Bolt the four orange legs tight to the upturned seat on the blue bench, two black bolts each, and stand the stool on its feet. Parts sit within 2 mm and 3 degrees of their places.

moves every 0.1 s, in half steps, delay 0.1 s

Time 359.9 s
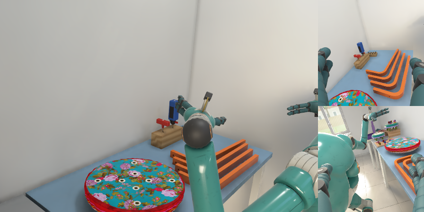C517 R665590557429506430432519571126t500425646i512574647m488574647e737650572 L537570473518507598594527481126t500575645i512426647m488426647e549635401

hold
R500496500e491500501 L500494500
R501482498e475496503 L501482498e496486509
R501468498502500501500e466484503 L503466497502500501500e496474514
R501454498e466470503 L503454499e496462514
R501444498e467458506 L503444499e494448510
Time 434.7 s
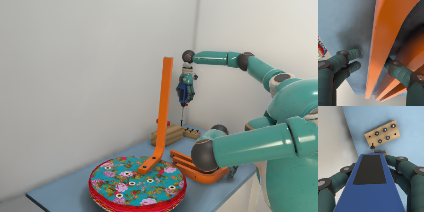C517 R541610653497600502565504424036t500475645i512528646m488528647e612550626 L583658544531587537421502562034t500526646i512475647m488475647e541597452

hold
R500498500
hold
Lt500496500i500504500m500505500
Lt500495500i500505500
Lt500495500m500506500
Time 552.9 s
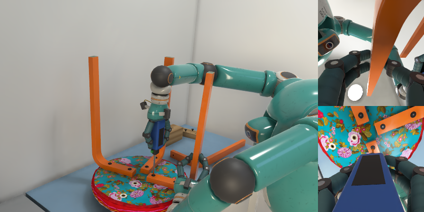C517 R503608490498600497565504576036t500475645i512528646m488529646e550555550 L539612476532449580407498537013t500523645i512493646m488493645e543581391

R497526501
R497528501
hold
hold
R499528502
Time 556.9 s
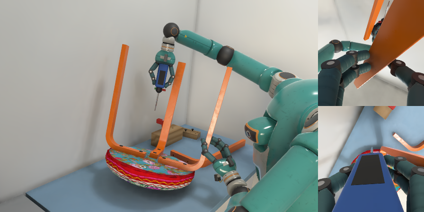C517 R507577587486599491599514494035t500474645i512526647m488528647e583543610 L556612515461451577412497453025t500534648i512490644m488493644e557618402

R574552592503536497500
R572550593503534497500
R571550595502534494500 Lt500462484i500528487m500518491
R571548595500534494500 Lt500469487i500531484m500512494
R569548594502532494500 Lm500506498
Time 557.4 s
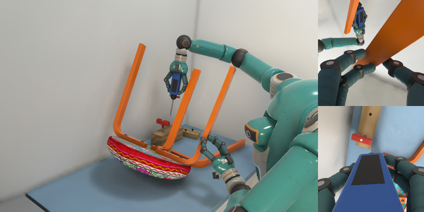C517 R526591612489599497592509463036t500474645i512527646m488528647e604546623 L554611516457450575414497449017t500527645i512484649m488502641e558619403

R567548593502532494500 Li500532483m500503499
R567548593502532494500 Lt500485495i500526486m500505499
R565546592502532494500 Lt500488495i500508498
R563544587502532494500 Lt500487494i500508498m500509497
R548534566502524494500 Lt500503504i500490506m500490506
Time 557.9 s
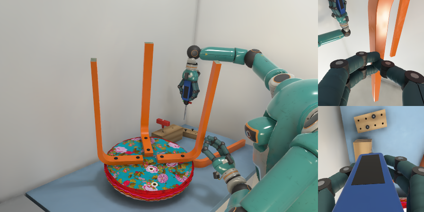C517 R545604637495600501577505436036t500474645i512527646m488528647e621546627 L554611517456450575414499449000t500511641i512506640m488506640e559620404

R524514532501512498500
R504502506 Lt500501503
Lt500498501
R500498500 Lt500496500
Lt500495500
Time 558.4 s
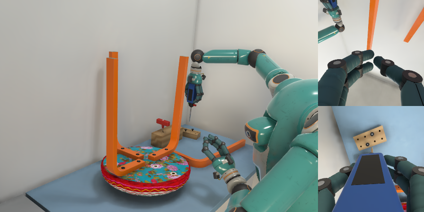C517 R551609646497600502569504428036t500474645i512527646m488528647e625545627 L554612517456450574414499449000t500512645i512497646m488497646e559620404

Lt500495500
hold
Lt500489494i500509496m500509496
Lt500479487i500517491m500517491
Lt500475483i500521488m500521488
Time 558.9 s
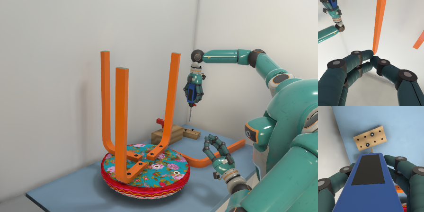C517 R552609646497600502569504428036t500474645i512527646m488528647e625545627 L554612517456450574414499449000t500506645i512497646m488497646e559620404

Lt500483489i500514492m500514492
Lt500490495i500508496m500508496
Lt500497498i500503499m500503499
Lt500503501i500498501m500498501
Li500498501m500498501
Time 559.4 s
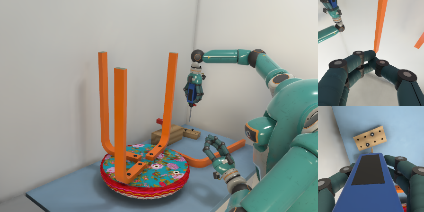C517 R552609646497600502569504428036t500474645i512527646m488528647e625545627 L554612517456450574414499449000t500504643i512499645m488499645e559620404

Lt500502500
Lt500501500
hold
hold
R498496499
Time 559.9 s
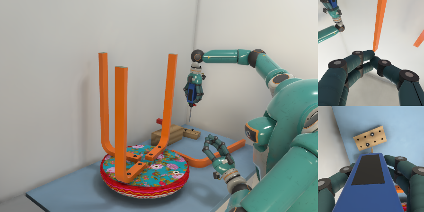C517 R552609646497600502569504428036t500474645i512527646m488528647e625545627 L554612517456450575414499449000t500507644i512498646m488498646e559620404

R487494505499502497500 L500500506496504500500t500502500i500497500m500497500
R477494514497504497500 L500500515487510499500t500510501i500488501m500488501
R474498520496506494500 L499502528479518498500t500518501i500480501m500479501
R484502523498508495500 L499504539471526497500t500517502i500480501m500480501
R509510521499510497500 L501504548463532495500t500511501
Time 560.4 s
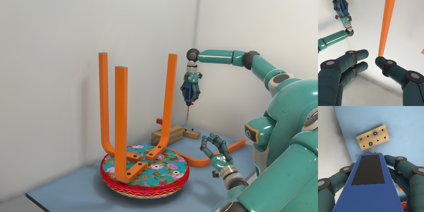C517 R547609650500600500567500426036t500474645i512527646m488528647e619548627 L555612521464459584409495458018t500519645i512484647m488484647e555616403

R533518518501508503500 L501504555458538496500i500494500m500494500e437416517
R548528509502506505500 L501504559457540495500e433402530
R549534503502502505500 L500504561455538494500e436398543
R533534499 L500504561455538494500e444396555
R515528500502500501500 L500506561457540495500e454404563
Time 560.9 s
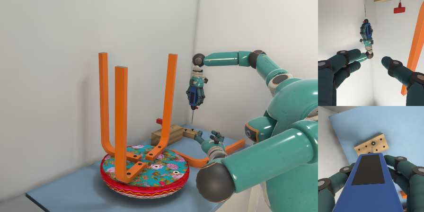C517 R557616653498600501563502422036t500474645i512527646m488528647e626547627 L557614538497496600401490497034t500526646i512475647m488475647e539594410

R504518500 L500506561456538497500e466416570
R503512499 L506514563454536500500
L516524561452534506500
L524538558452530510500
L530552558452528517500
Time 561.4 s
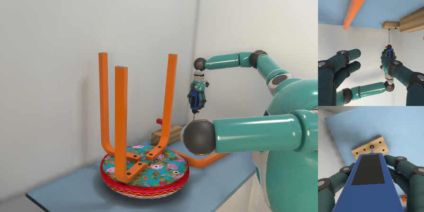C517 R558620652498600502563503422036t500474645i512527646m488528647e628547627 L561619555530537588406496534034t500526646i512475647m488475647e531574430

L537560557451526523500
L540564556451524525500
L540564556452524526500e552474639
R500498500 L536558550458522523500e560498625
L530548543464518519500
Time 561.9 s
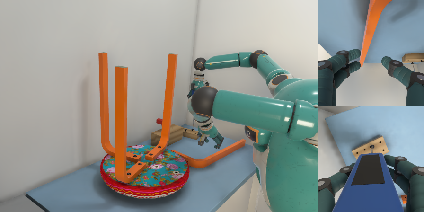C517 R558620652498600502563503422036t500474645i512527646m488528647e628547627 L572637569537576553419498558034t500526646i512475647m488475647e539560467

L522534531475512513500
L516522520485508509500
L505510509493504506500
L502504501497500501500
L501500498
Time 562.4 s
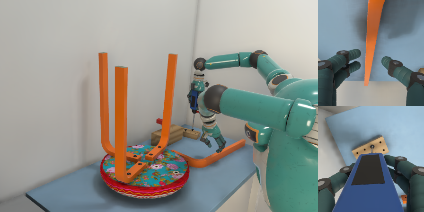C517 R558620652497600502563503422036t500474645i512527646m488528647e628547627 L577645575533587536425502566034t500526646i512475647m488475647e551563485

hold
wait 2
R500496500
R498494499
hold
hold
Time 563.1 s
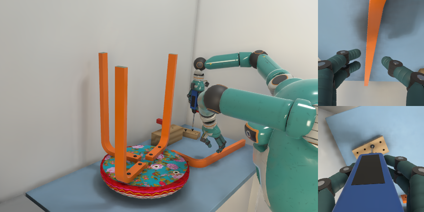C517 R558619652497600502563503422036t500474645i512527646m488528647e628547627 L577645575533587536424502565034t500526646i512475647m488475647e551563485

hold
R503500499 L504508502
L507516505
R502502501 L510526506
R500504500 L510532506
R501508498 L509534504
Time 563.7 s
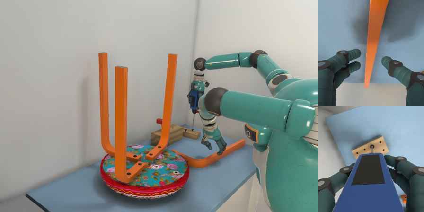C517 R558620652497600502563503422036t500474645i512527646m488528647e628547627 L579649576533587536424502565034t500526646i512475647m488475647e552565486

R501508498 L504532502
R501508498 L500530500
R500508500 L500528500
R500508500 L500520500
R500506500 L501514498
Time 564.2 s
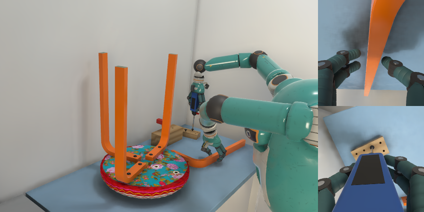C517 R558623652497600502563503422036t500474645i512527646m488528647e627547627 L579657576533587536424502565034t500526646i512475647m488475647e554572488

R501504498
L500502500
hold
R502500501
R502494501
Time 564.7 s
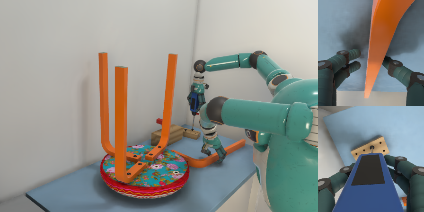C517 R558623652497600502563503422036t500474645i512527646m488528647e627547627 L579658576533587536424502565034t500526646i512475647m488475647e555573488

R500484500
R498470499
R500458500
R500450500
R500448500
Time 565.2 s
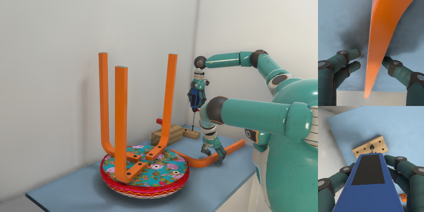C517 R558616652497600502563503422036t500474645i512527646m488528647e628546627 L579658576533587536424502565034t500526646i512475647m488475647e555573488

R500460500
R500472500
R500486500
L500500500
hold
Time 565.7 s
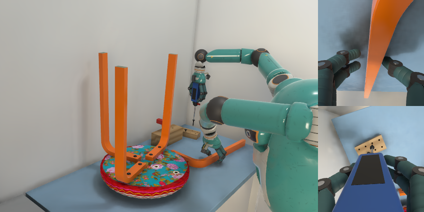C517 R558609652497600502563503422036t500474645i512527646m488528647e629544627 L579658576533587536424502565034t500526646i512475647m488475647e555573488

hold
Lt500495500i500506500m500506500
Rt500529488i500476491
Lt500495500i500506500m500506500
Lt500495500i500506500m500506500
Lt500495500i500506500m500506500
Lt500499500i500506500m500506500
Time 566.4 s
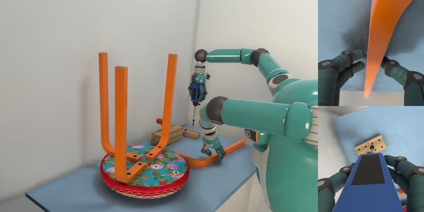C517 R558609652497600502563503422036t500474645i512527646m488528647e629544627 L579658576533587536424502565020t500520646i512483647m488482647e555573488

Lt500501500i500506500m500506500
Lt500494498i500504498m500504498
Lt500482493i500511495m500511495
Lt500472486i500517491m500518491
Lt500470484i500521490m500521490
Lm500522490
L500494500t500472485
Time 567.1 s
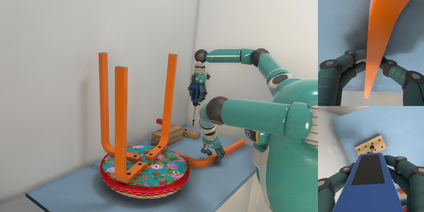C517 R558609652497600502563503422036t500474645i512527646m488528647e629544627 L579658576533587536424502565013t500517645i512487646m488487646e555573488

L500486500
L500470500i500521490
L501454498503500499500
L500440494507498494500
L498428488512496488500
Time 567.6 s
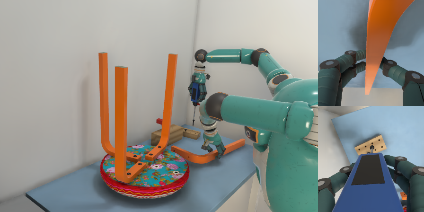C517 R558609652497600502563503422036t500474645i512527646m488528647e629544627 L579653576533587536424502565013t500517645i512487646m488487646e553569487

L501426483520492478500
L501426477528490469500
L502428470533488462500
L502428468539486460500
L505428467539486458500
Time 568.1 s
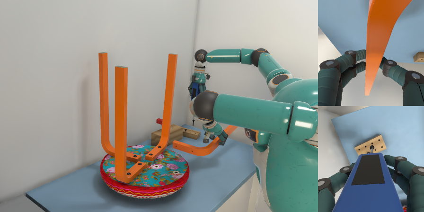C517 R558609652497600501563503422036t500474645i512527646m488528647e629544627 L579632571547569555420507560013t500517645i512487646m488487646e540566469

R499496497 L505430467540486456500
R492490492500498500500 L503432467539486458500
R480482481502494501500 L500432463540488461500
R463470465504490502500 L495434455543492466500
R448458448505486504500 L489442439545494476500
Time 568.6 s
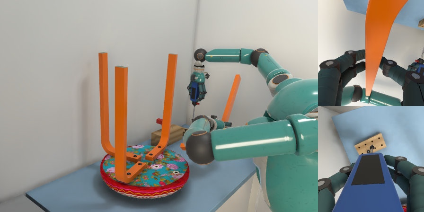C517 R556607650497600502564503423036t500474645i512527646m488528647e628544627 L579611563556523580417519552013t500517645i512487646m488487646e536591442

R434446435504482506500 L477448421548498490500
R427440430504480506500 L469454404549500501500
R423440426504480506500 L461462397550502506500
R423440426504480506500 L455466394549502508500
R423438426506480507500e429492479 L448478396543500505500
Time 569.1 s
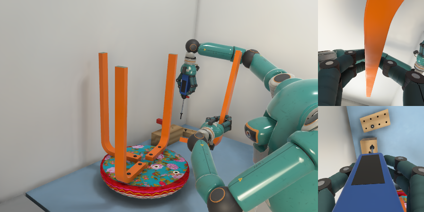C517 R537594634492600505576509435036t500474645i512527646m488528647e615546626 L570597540554482582417502555013t500516645i512487646m488487646e553619419

R423438426506478507500 L442494400533496499500
R421438424506478507500 L435514408523494492500
R421440424504480506500 L426532413513490486500
R423438426504480506500 L427538421508488482500
R423438426505478509500 L432538430504490480500
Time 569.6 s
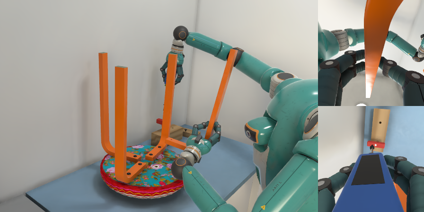C517 R515578614485599507586517452036t500474645i512527646m488528647e594544618 L553597513548459578413490548013t500516645i512487646m488487646e567628406

R423438426505478509500 L444532446503492484500
R423440426506480507500 L460524461503494488500
R428444424504478506500 L477514477500496494500
R436450421504474506500 L490504492
R449462416505470504500 L498498499500500500500
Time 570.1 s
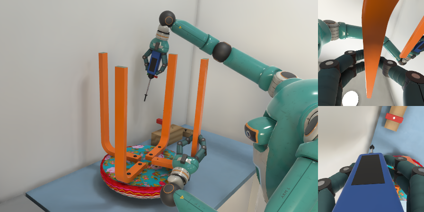C517 R493561594477597507593524472036t500474645i512527646m488528647e573537599 L539605499536452580409501541013t500516644i512487646m488487647e571629401

R466478405506462500500
R485498396507456499500
R503512389507450494500 L502500501
R512520384506446492500
R515524381506444492500
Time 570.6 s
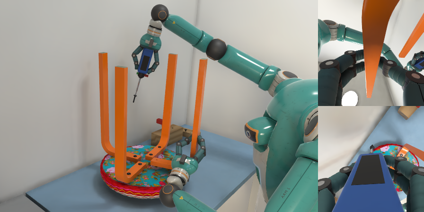C517 R485558567476597504597524510036t500474645i512527646m488528647e563533584 L538605499536452580409501541013t500516644i512487646m488487647e571629401

R516526379506444492500
R515524381504444491500
R519526389504448491500 Lt500473486i500522489m500523488
R523532399504454491500e486502457
R535546417502462490500e490508476
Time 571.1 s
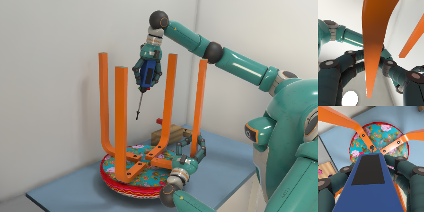C517 R489565535483599498580515558036t500474645i512527646m488528647e557536572 L538605499536452580409501541013t500516644i512487646m488487647e571629401

R549560440503474488500e494524500
R554568464501486487500e495534517
R555570484499496487500e497538529
R548556494500500489500e501532529
R535536499501502492500e503520519
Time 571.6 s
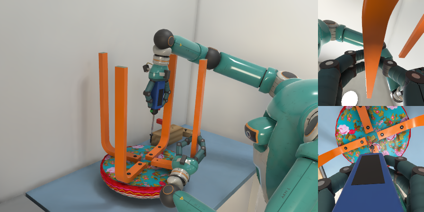C517 R502582519495600497567506574036t500474645i512527646m488528647e555543572 L539605499536452580409501541013t500516644i512487646m488487646e571629401

R520520498
R507508499
hold
R499496502498500499500
hold
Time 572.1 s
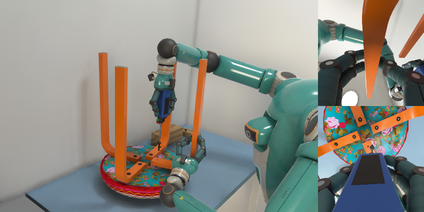C517 R507588519499600498568503573036t500474645i512527646m488528647e556546575 L538605499536452580409501541013t500516644i512487646m488487646e571629401

R500498500
R499500497 L502500501
R499506497 L502504501502502501500
R498514495 L501510503503502503500
R496522490 L501516503502504505500
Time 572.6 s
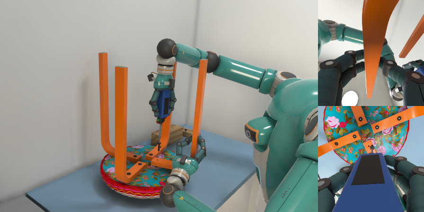C517 R507589519499600497568503573036t500474645i512527646m488528647e555546575 L539606499536451580409501542013t500516644i512487646m488487646e571629401

R496526490 L501520503502504505500
R497526492 L502518501
R498520495 L502514501501502503500
R499514497 L502508501
R501512498 L502504501
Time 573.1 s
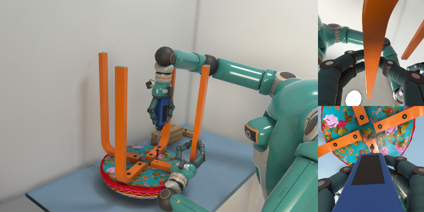C517 R506596517499600497568503573036t500474645i512527646m488528647e554550573 L539611499540451578410497544013t500516644i512487646m488487646e570630404

R500508500
R500504500 L500500500
Lt500474487i500523489
hold
hold
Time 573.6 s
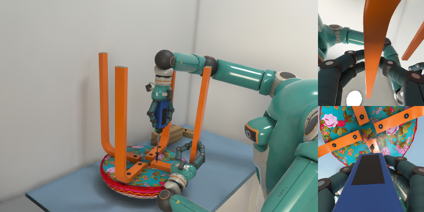C517 R506598517499600497568503573036t500474645i512527646m488528647e554551573 L539611499540451578410496544013t500516644i512487646m488487646e570630405

hold
R502498501
R502502501
R502504501
R502504501
R500502500
R500504500
R500504500
